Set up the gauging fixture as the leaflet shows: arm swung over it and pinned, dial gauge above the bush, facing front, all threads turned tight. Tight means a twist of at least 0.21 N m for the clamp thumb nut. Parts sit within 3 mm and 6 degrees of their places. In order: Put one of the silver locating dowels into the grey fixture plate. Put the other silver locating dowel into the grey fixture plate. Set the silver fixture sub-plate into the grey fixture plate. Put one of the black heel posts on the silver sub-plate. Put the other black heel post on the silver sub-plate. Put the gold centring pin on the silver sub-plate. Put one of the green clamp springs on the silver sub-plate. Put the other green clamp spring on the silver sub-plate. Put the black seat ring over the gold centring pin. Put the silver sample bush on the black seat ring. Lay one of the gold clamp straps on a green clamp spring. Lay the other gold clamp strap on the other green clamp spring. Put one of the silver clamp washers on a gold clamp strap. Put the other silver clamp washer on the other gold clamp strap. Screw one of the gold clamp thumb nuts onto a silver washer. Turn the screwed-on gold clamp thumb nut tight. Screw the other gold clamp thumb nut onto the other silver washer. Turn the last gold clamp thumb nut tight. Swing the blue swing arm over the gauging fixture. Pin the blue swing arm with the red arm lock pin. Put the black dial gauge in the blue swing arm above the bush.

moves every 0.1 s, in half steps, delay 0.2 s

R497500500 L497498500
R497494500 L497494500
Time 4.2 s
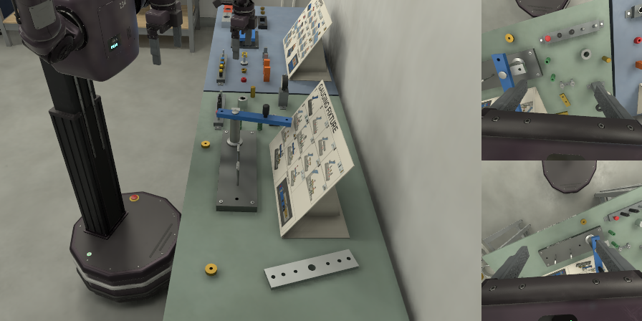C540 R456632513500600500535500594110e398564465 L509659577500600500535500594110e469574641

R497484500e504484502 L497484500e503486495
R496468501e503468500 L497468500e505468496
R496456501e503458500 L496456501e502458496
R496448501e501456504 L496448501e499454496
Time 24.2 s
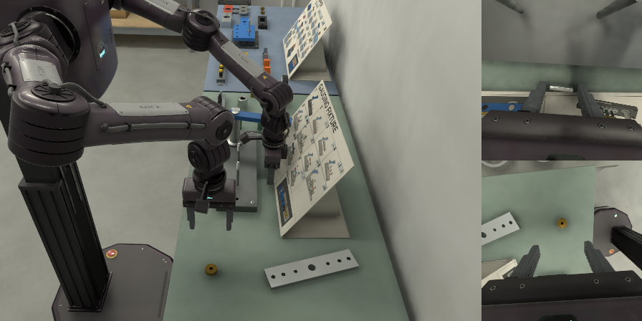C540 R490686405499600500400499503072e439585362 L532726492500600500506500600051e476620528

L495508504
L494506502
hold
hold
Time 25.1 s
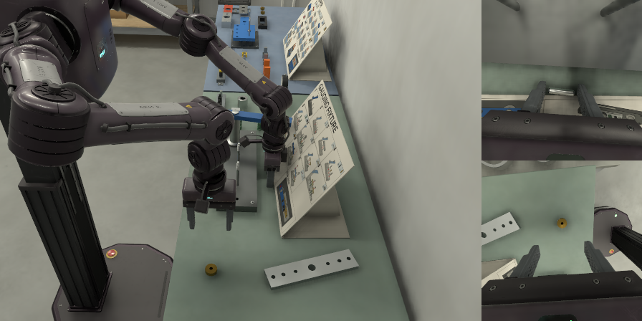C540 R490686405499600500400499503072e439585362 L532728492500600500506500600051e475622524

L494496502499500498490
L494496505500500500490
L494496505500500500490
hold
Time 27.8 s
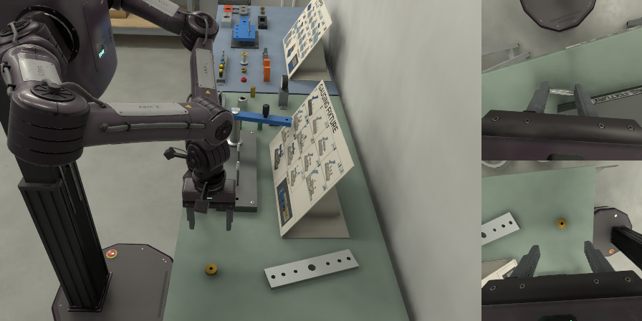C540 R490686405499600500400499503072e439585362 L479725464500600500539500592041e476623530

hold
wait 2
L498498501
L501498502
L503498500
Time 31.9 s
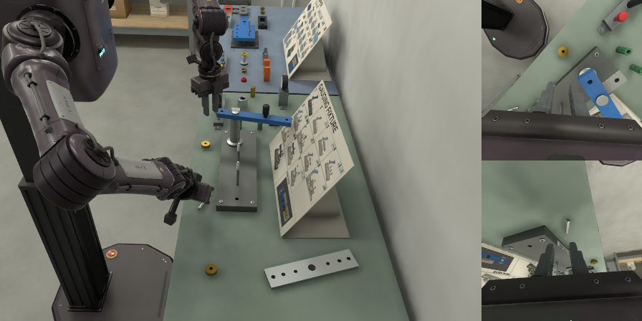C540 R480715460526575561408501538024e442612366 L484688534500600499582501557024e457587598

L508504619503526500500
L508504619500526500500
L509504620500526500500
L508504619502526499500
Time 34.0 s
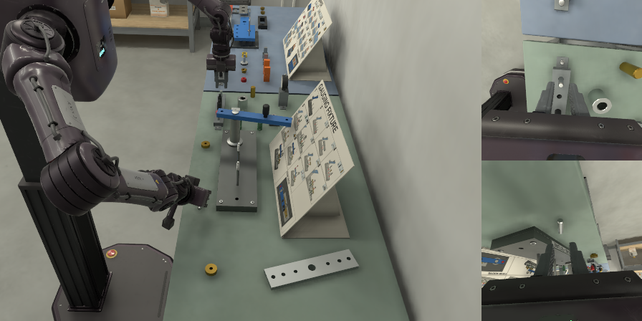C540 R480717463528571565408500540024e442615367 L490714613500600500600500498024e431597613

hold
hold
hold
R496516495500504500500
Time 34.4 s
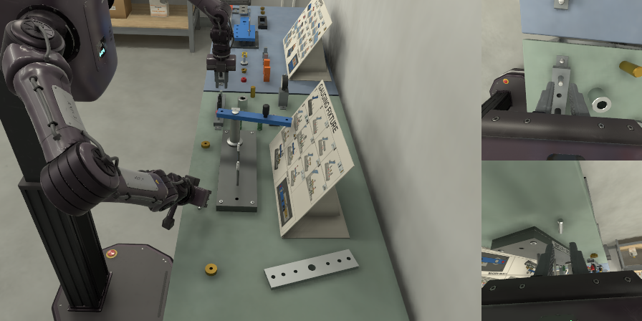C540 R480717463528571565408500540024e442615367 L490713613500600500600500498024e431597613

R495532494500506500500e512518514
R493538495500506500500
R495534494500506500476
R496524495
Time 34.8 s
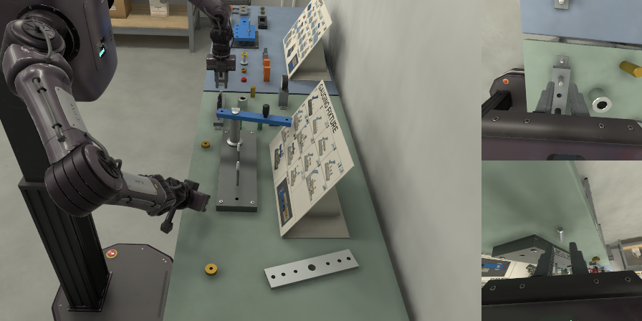C540 R480723462530571564410500543024e443618369 L490713613500600500600500498024e431597613

R496510498
hold
hold
hold
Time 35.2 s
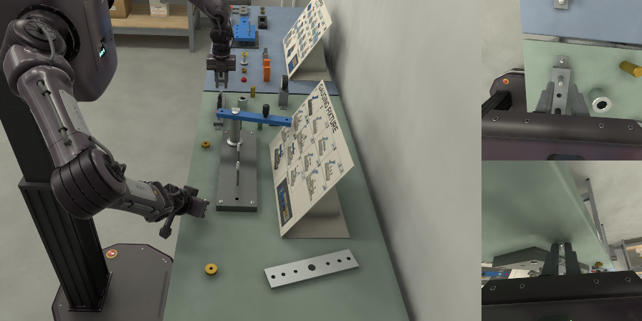C540 R479726462531571563410500544009e443620370 L490713613500600500600500498024e431597613

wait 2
R499484498 L496510498
R499470498499500498500 L496522498
R500470497496496495500 L496526498
R502478499494490490500 L496522498501500502476
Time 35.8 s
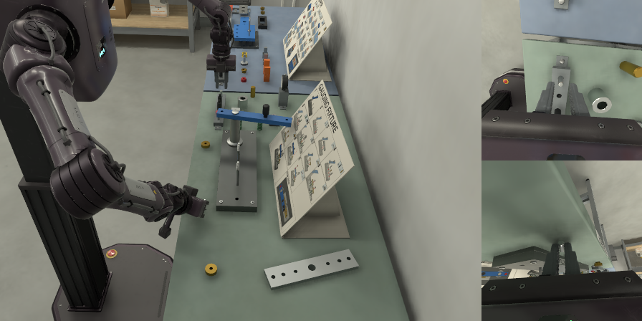C540 R479724462531571563410500544009e442618368 L489715613500600500600500498024e432598612

R503482497490484482500 L499514498
R507482499484478474500 L497506497
R510482499479470465500e492502496
R513484500474464459500e495502497
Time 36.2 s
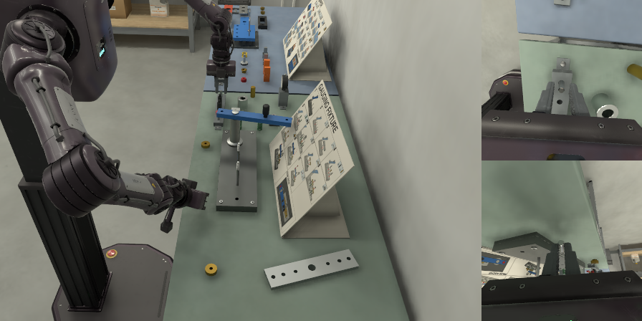C540 R480719462533572561407513535009e442615367 L489720613499600500600501498020e435599611

R517486499470460458500 L497498500
R524486501468458456500
R527488501468458459500e512500508
R527490501468460459500e508504506
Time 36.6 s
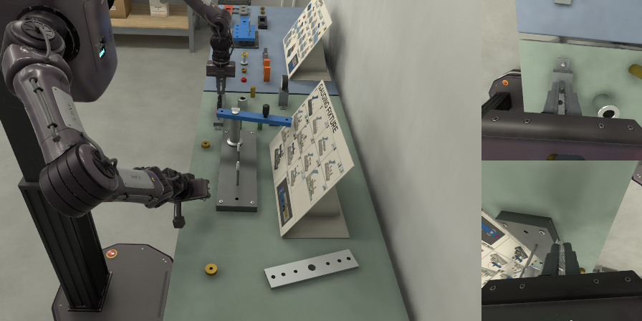C540 R484716462539573557411545503009e443615367 L489720613499600500600501498009e435599611

R527492501465460459500
R524494501464458460500
R524494501465458461500
R524496501464458463500e511506509
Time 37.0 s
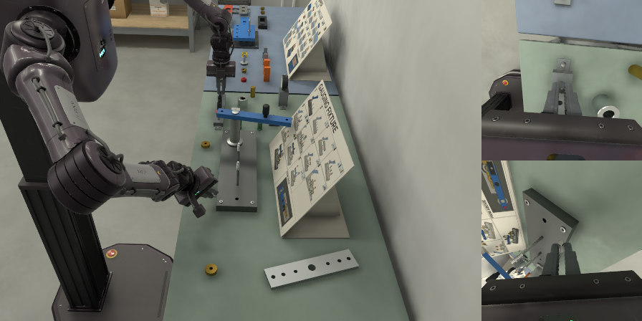C540 R490714463545573551434566463009e446615369 L489720613499600500600501498009e435599611

R523496499461458462500
R520496499461458462500
R518496500462458464500e512506511
R517498499461460465500e512506511
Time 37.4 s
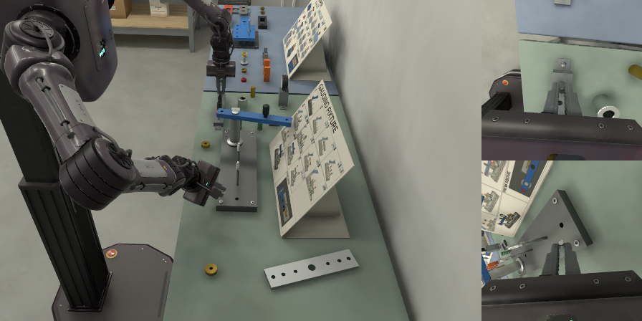C540 R496713463550574545472564428009e449615372 L489720613499600500600501498009e435599611

R514498498459460466500e517502514
R514498498459458466500e512504511
R512500498459460469500e512504511
R509498498461464472500e509506511
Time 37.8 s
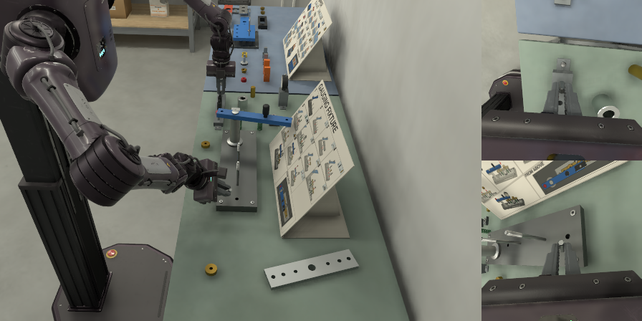C540 R500713463556573540512540409009e451616374 L489720613499600500600501498009e435599611

R509498498468470477500e502510506
R506498498475478482500e505506506
R504498499481482487500
R503498500487488490500
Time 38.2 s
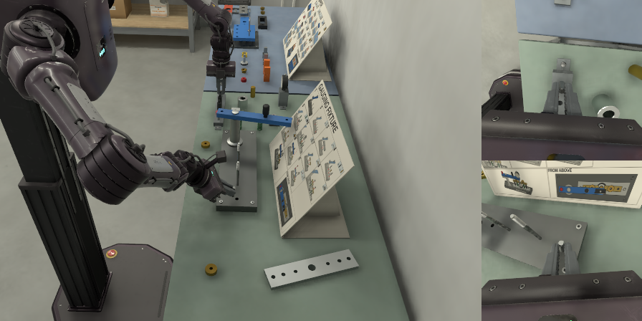C540 R502713463561571535540510409009e453618376 L489720613499600500600501498009e434599611

R502500499493494495500
R499498498
hold
R497498497500500500500
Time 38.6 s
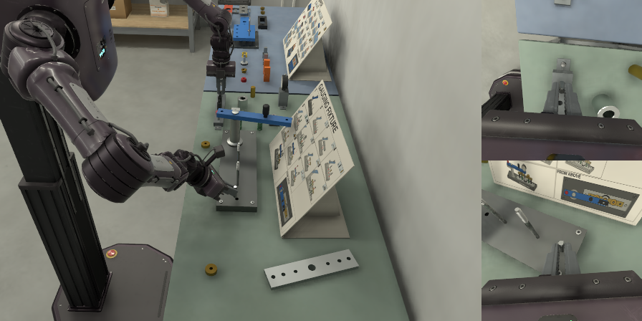C540 R503713463562571534548500412009e454617376 L489720613499600500600501498009e434599611

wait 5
R498502501
R501504502
R503506503501500502500
R504508502
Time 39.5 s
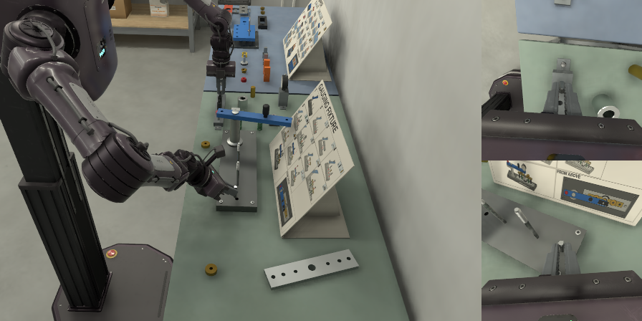C540 R503713464562571534548500412009e454618377 L489720613499600500600501498009e435599611

R503508500
R500508500
R497510500
R497510500
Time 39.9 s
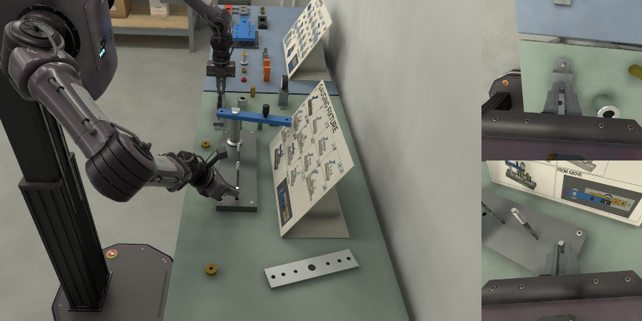C540 R505715464561571534548501412009e455619378 L489720613499600500600501498009e434599611

R497512500
R497510500
R497510500
R497510500
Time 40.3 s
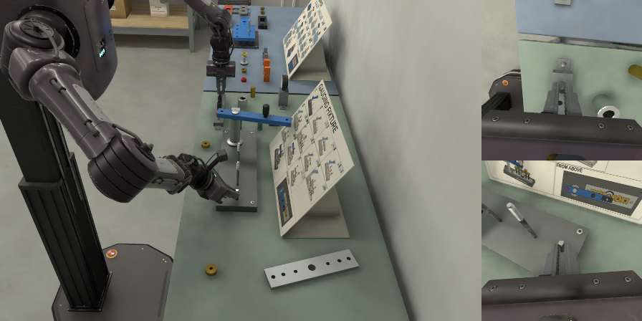C540 R505718464561571534548501412009e455620379 L489720613499600500600501498009e435599611

R497506500
R497504500501500502511
R497504500
hold
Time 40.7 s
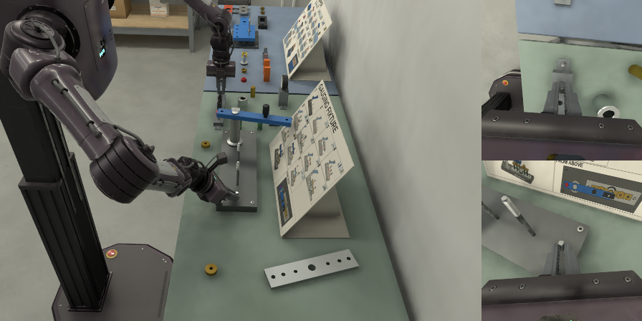C540 R505720464562571534547501412009e455621380 L489720613499600500600501498009e435599611

hold
hold
hold
R500500497
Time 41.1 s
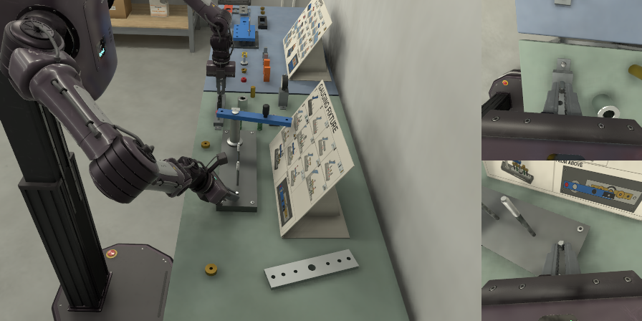C540 R504720464561571534547501412020e455621380 L489720613499600500600501498009e435599611

hold
hold
R496482498 L497482500
R496464495500500500540 L497462497
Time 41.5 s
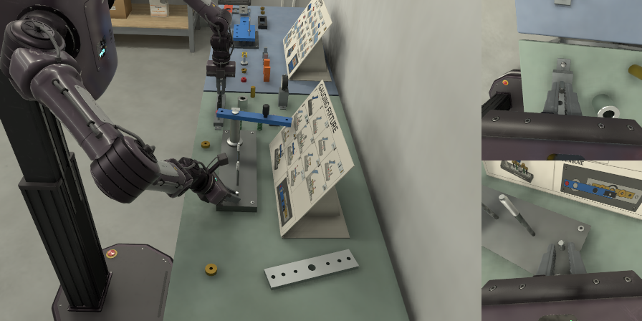C540 R505720465561572534548501412020e455621380 L489720613499600500600501498009e434599611

R496454485504506505540 L500440487
R493454472507514512540 L501424470
R490454456512524521540 L505418444
R487456443517534527540 L511422420500500500500
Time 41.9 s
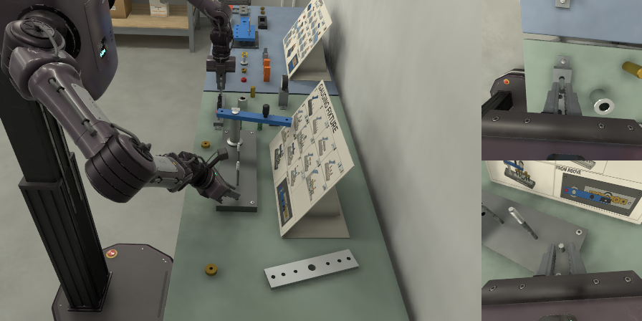C540 R504713463560573533545504411025e452616374 L490711611500600500600500498009e429596614

R487460435521542532500 L514432405
R486466433521546535500 L516440398
R485468432519548536500 L518450394
R484468430517552536500e473466481 L517456392e555484478
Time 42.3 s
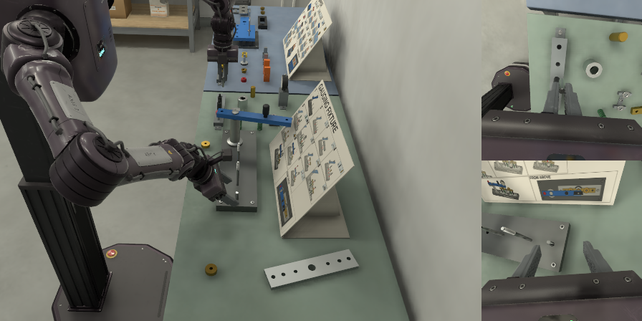C540 R502704450552580529516524404072e442608365 L492695593500600500600500498009e430594613

R482470429514554535500 L516458391e562482472
R484470428513554534500 L516458391e565484469
R481472427511554532500 L516460391e569484464
R481472427510556531500 L516460388e574470454
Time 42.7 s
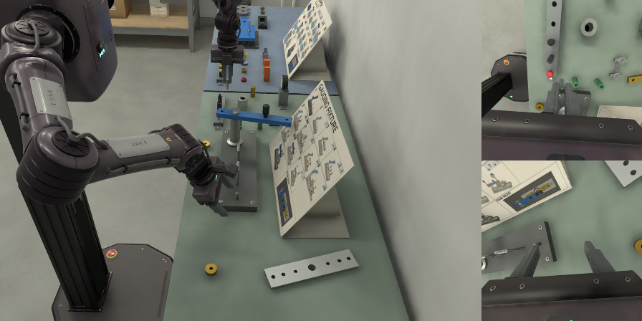C540 R499697435539590521471534410072e435602360 L497685570500600500600500498009e442590608

R483474426507558530500 L516464388e578456440
R483474426504558530500 L517470389e576460432
R484474430502558527500 L517490389e573480426
R483476433501558526500 L517514392e571502420
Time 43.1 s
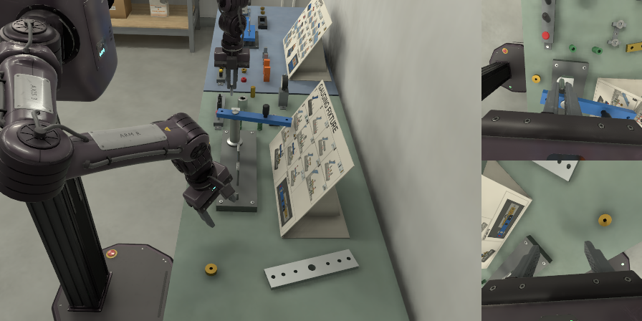C540 R495691419525596513430528435072e430598358 L501677545500600500600500498009e458583596

R484480438498560525500 L514546405e562522425
R485482445496558524500 L511574423e552540431
R488488458495550519500 L507596450e538556445
R490492466494542515500 L504604471e524568457
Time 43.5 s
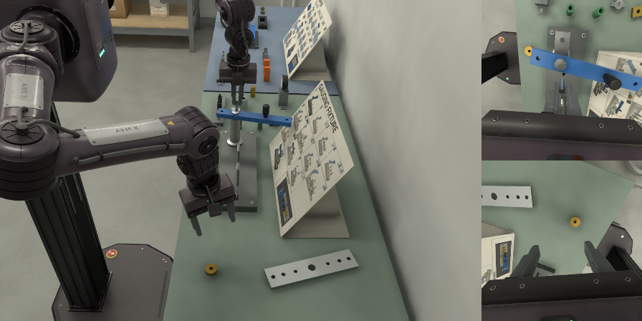C540 R492686404510599505404511473072e429596358 L505683523499600500600501498009e472586579

R489498478493528511500 L500596484e514564467
R493502488495516507500 L498580494e508550475
R493504495498508504500 L498560501e504532483
R497500500 L498538504
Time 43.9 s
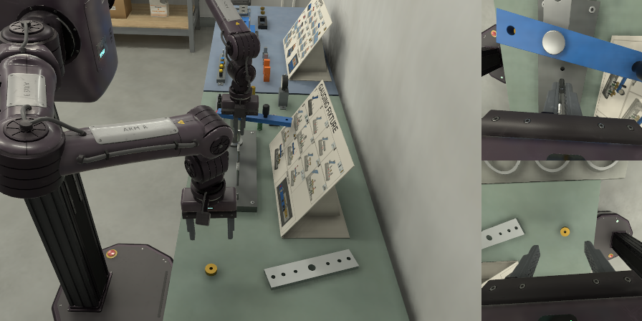C540 R490685397501600500400501500072e431596358 L507704516499600500600501498009e476599572

L498516501
hold
hold
hold
